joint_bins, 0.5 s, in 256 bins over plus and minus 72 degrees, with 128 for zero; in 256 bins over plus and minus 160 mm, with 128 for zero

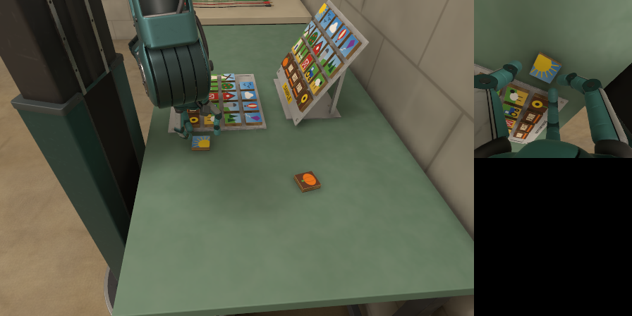R joints -125 -34 116 -38 -97 -69, 95 96 867, 0 1 -100, -97 -24 0, 49, tips 0 -65 153, 14 8 151, -15 9 152. Torso joints 835. Base. Camera 338 -499 1378, -14 71 -69, 98 21 1

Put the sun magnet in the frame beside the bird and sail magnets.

122 127 127 129 126 133 85 128 128 128 128 128 128 128 128 128 128 128 128 128
